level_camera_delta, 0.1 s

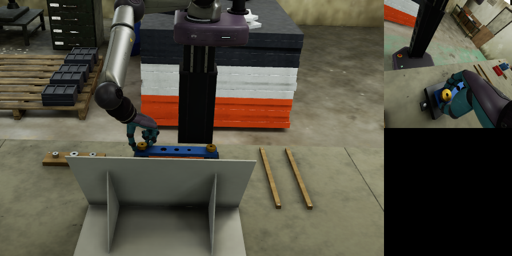R -135 698 1112, 0 100 0, 76 0 65, 37, tips 15 21 124, 24 73 125, 6 73 126, -10 41 61, -22 40 55. Base. Camera 771, 2 49 87, 100 -4 0

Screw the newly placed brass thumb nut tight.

R500500500500454500505t500497500i500502500m500503500r500500503l501500502 B500500500
